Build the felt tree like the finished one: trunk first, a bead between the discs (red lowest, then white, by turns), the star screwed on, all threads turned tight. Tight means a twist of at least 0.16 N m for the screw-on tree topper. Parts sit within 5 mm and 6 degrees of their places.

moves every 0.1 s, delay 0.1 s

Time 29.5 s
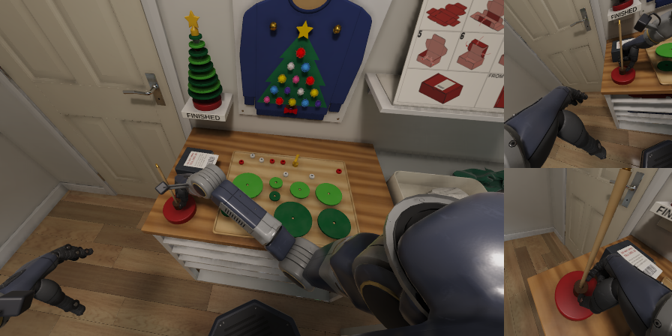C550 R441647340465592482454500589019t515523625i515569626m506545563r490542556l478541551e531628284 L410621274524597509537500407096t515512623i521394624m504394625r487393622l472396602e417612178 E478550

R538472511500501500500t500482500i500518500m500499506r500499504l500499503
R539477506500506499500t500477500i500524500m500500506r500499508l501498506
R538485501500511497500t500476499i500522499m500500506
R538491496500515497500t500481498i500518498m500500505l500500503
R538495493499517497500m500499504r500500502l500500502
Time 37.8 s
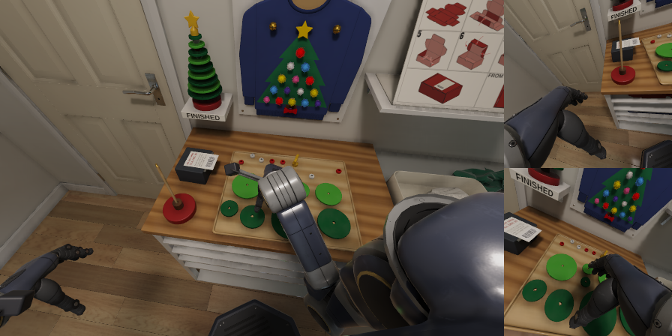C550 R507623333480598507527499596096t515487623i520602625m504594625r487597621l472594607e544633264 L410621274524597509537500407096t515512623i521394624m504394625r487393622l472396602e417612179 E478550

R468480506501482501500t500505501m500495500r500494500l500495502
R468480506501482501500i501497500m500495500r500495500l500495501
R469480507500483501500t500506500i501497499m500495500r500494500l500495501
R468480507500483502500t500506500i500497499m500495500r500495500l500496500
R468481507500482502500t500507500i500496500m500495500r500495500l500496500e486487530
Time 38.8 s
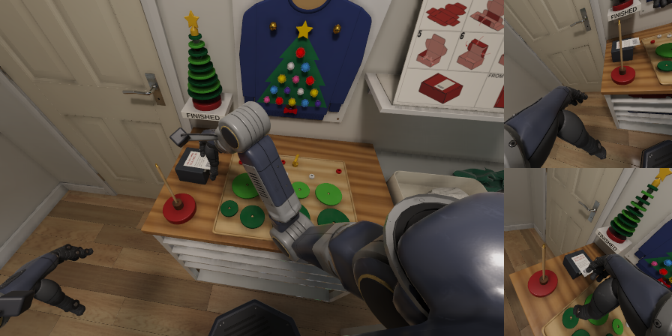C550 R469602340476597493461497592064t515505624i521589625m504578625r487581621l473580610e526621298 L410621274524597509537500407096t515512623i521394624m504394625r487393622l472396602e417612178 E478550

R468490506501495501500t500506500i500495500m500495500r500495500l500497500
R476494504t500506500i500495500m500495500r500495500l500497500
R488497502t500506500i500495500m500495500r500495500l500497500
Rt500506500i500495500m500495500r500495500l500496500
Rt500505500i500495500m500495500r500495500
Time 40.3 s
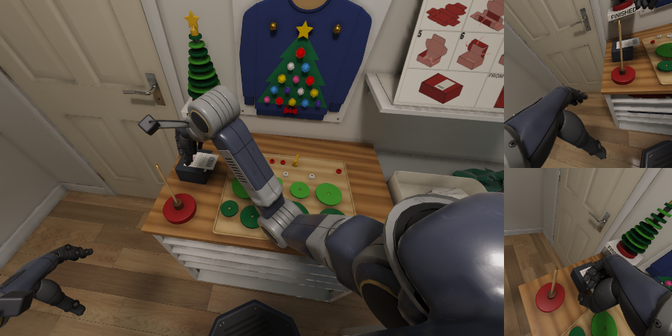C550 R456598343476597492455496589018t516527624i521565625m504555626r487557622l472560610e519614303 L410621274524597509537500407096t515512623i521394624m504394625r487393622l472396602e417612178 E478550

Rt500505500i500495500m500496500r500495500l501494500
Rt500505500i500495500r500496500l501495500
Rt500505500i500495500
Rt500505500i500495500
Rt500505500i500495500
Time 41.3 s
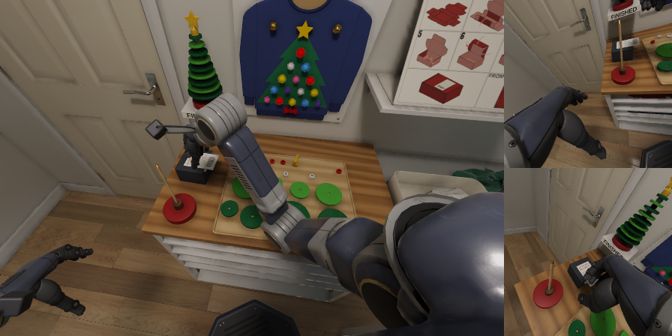C550 R462601342476597494464497593035t515522625i521572626m504573626r487571622l471572610e521617301 L410621274524597509537500407096t515512623i521394624m504394625r487393622l472396602e417612178 E478550

R538519491500518499500t500476500i500528499m500526499r500523501l501522495
R539519491499518499500t500475496i500527495m500526497r500523498l500522491
R539518491499518499500t500477493i500525490m500528491r500528491l501521488
R539519491500518499500t501476488i500521488m500522489r500526487l499524481
R538519491500518498500t498482489i500516489
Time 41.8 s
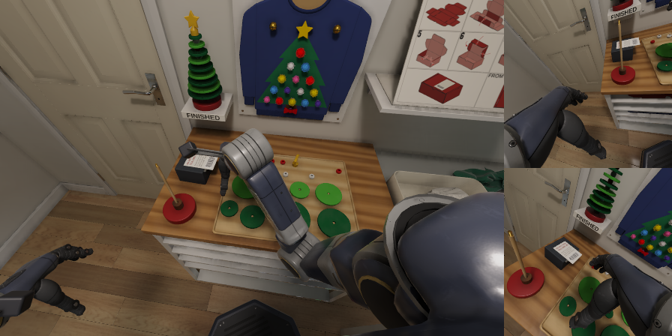C550 R483612338476597501497498600096t515482620i521614619m504614621r487613617l471610599e531627288 L410621274524597509537500407096t515512623i521394624m504394625r487393622l472396602e417612178 E478550

R538519491499518498500t497489492i500509493m500509493r500509493l499509491
R538519491499518499500t500495495r500504496l499504496
R538519491499518499500
R538519491500518499500l500501499
R538519491500518499500r500501500
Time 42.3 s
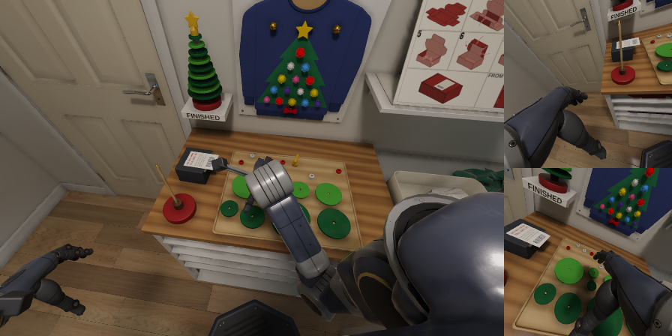C550 R504622333480598508532499595096t515467609i521626610m504626612r487627607l470622587e541633271 L410621274524597509537500407096t515512623i521394624m504394625r487393622l472396602e417612178 E478550

R538519492499518499500
R536520492499518499500
R533521492500518498500
R531523492500517498500
R530529493499511499500
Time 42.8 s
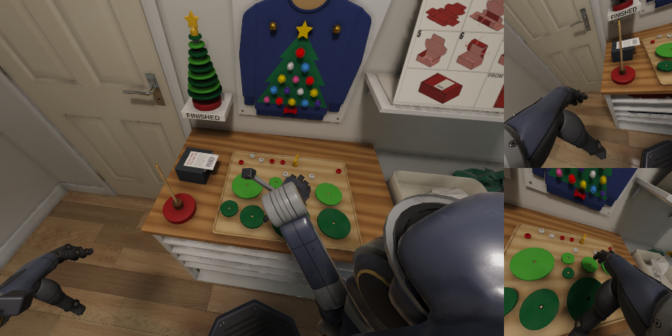C550 R523634329486598514562498578096t515467609i521626610m504626612r487628607l470622587e550633252 L409621274524597509537500407096t515512623i521394624m504394625r487393622l472396602e416612179 E478550

R528533494500505500500
R522530495
R514522496
R506512498500500500500
hold
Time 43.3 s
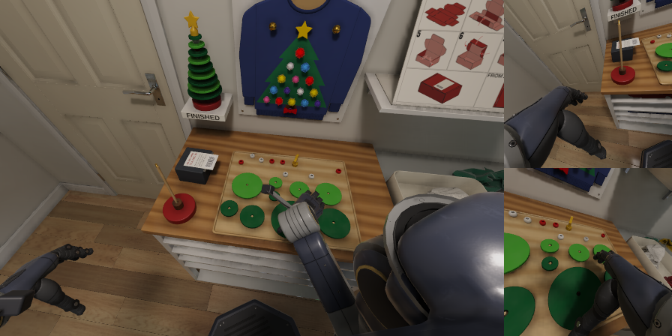C550 R535649327487598514568498573096t515467609i521626610m504626612r487628607l470622587e555627234 L409621274524597509537500407096t515512623i521394624m504394625r487393622l472396602e416612179 E478550

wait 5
R500500500
hold
R500500500
hold
hold
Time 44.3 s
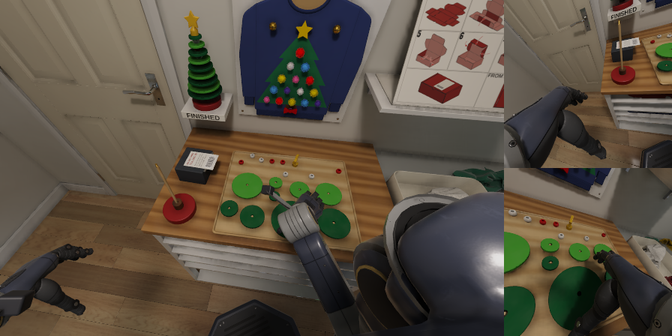C550 R535649327487598514568498573096t515467609i521626610m504626612r487628607l470622587e555627233 L409621274524597509537500407096t515512623i521394624m504394625r487393622l472396602e416612179 E478550

hold
R500499500500497499500
R500499500500492498500
R500499499500488498500
R500499499500485497500
R500499499501483497500
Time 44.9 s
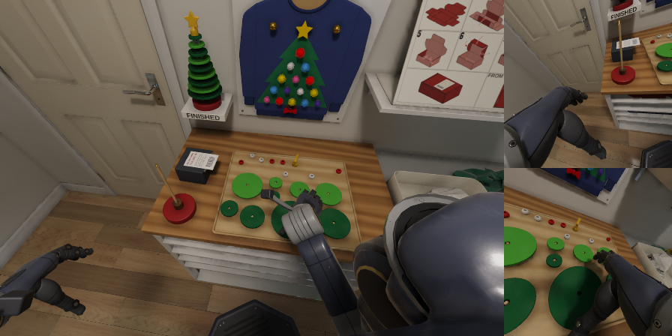C550 R534649327488598512557497582096t515467609i521626610m504626612r487628607l470622587e556626231 L409621274524597509537500407096t515512623i521394624m504394625r487393622l472396602e416612179 E478550

R500499499501483497500
R500499500501483496500
R500499500500483496500
R500499499500483497500
R499499499501484497500
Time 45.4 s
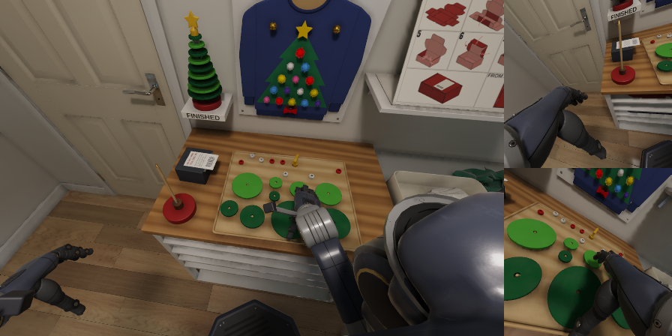C550 R534648327491599509527493596096t515467609i521626610m504626612r487628607l470622587e559624227 L409621274524597509537500407096t515512623i521394624m504394625r487393622l472396602e416612179 E478550

R499499500501484497500
R500500499500483497500
R500500499500483497500
R499499500501483496500
R499499500501483496500
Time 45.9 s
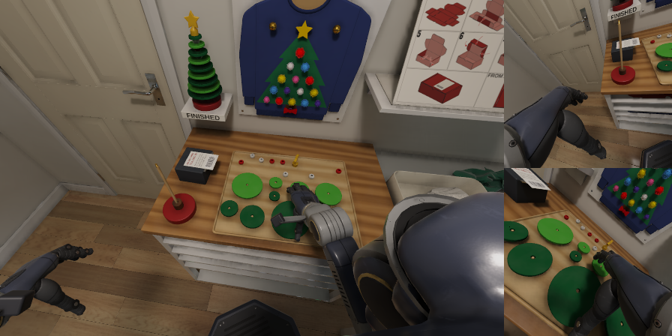C550 R533648327495600508494492599096t515467609i521626610m504626612r487628607l470622587e561622225 L409621274524597509537500407096t515512623i521394624m504394625r487393622l472396602e416612179 E478550

R499499499500483497500
R499499499500483497500
R499500499500483497500
R500500499500484496500
R500499499500485496500
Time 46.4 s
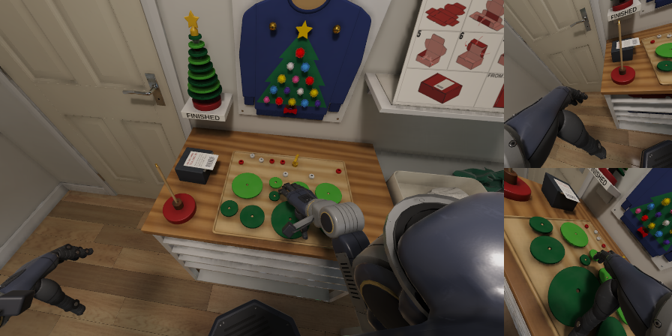C550 R532648326499600507462493592096t515467609i521626610m504626612r487628607l470622587e564623228 L409621274524597509537500407096t515512623i521394624m504394625r487393622l472396602e416612179 E478550

R499499499501487498500
R500500500501491499500
R501500499500496499500
hold
R500500500500500500500
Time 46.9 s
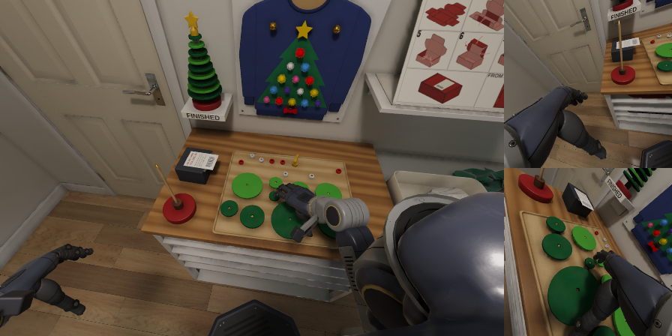C550 R532648326501600508446494584096t515467609i521626610m504626612r487628607l470622587e564624231 L409621274524597509537500407096t515512623i521394624m504394625r487393622l472396602e416612179 E478550

R500500500
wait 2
R501509499499500500500
R501519500498500499500
R502522500498500499500
R502520500498500499500
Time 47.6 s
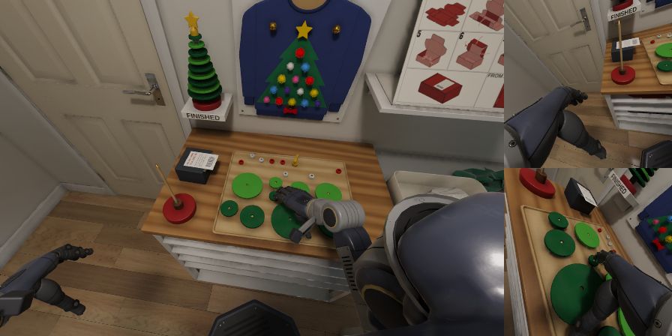C550 R532653326502600506446496584096t515467609i521626610m504626612r487628607l470622587e564624231 L409621274524597509537500407096t515512623i521394624m504394625r487393622l472396602e416612179 E478550

R501512499
hold
hold
hold
R501500500t500505504i500495504m500495504r500495504l501495505
R501501500
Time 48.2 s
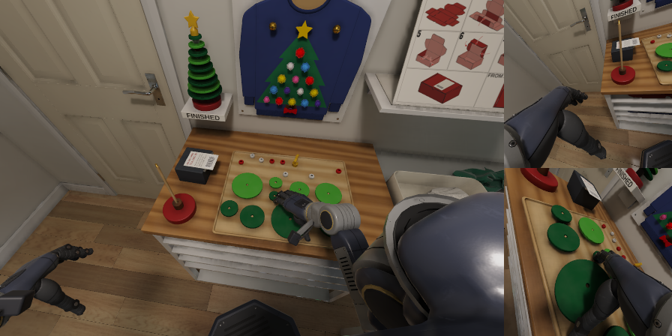C550 R533657326503600505446498584096t515467609i521626610m504626612r487627608l470622587e565624230 L409621274524597509537500407096t515512623i521394624m504394625r487393622l472396602e416612179 E478550

Ri500495504m500495504r500495504l501496504
R500500500t500502502i500495504m500495504r500495504l501497503
Ri500495504m500495504r500495504l501497503
Rt500502501i500495504m500495504r500495504l500496504
Rt500503502i500494504m500495504r500495504l500495504
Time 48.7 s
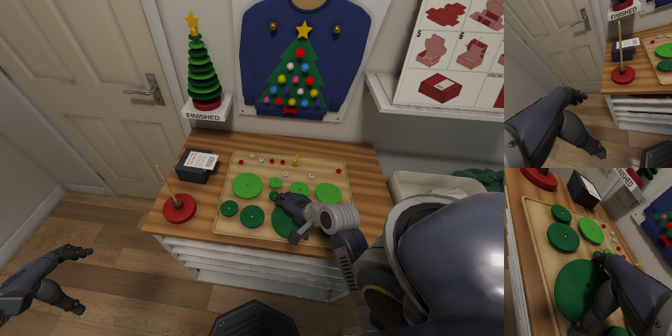C550 R533658326503600505446498584096t515473614i521618617m504618619r487619615l472615594e565624230 L409621274524597509537500407096t515512623i521394624m504394625r487393622l472396602e416612179 E478550

Rt500504502i500493504m500494503r500494503l500495504
Ri500498501m500494503r500494504l500495503
Rt500499499m500494503r500494503l500495503
Rt500503501i500493502m500498500r500494503l500495504
Rt499508504i500490504m500497500
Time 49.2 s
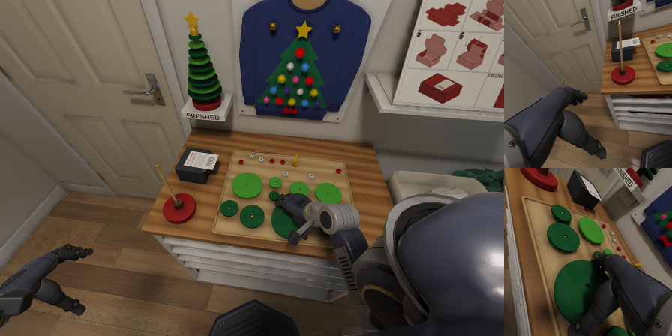C550 R533657326503600505446497584096t516475615i521615619m504613623r487610620l472607600e565624230 L409621274524597509537500407096t515512623i521394624m504394625r487393622l472396602e416612179 E478550

Rt499514506i500489504m500497500
Rm500496501
Ri499489504
R500499500t500509503i499488505m501494501r500498501
R500497500
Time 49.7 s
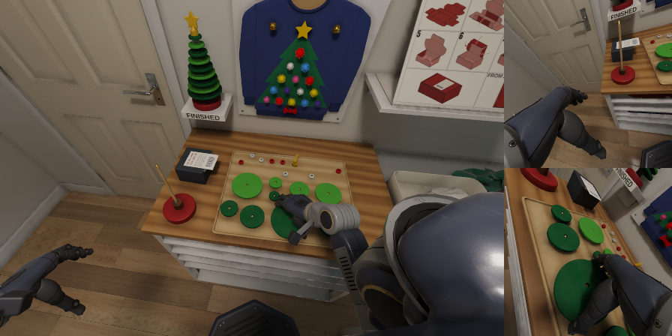C550 R533657326503600505446498584096t516479619i522615619m503614622r487608621l472605602e565624230 L409621274524597509537500407096t515512623i521394624m504394625r487393622l472396602e416612179 E478550

R500494500t498507501i499486505
R501491500r500496501
R501488499
R500486499
R500486499
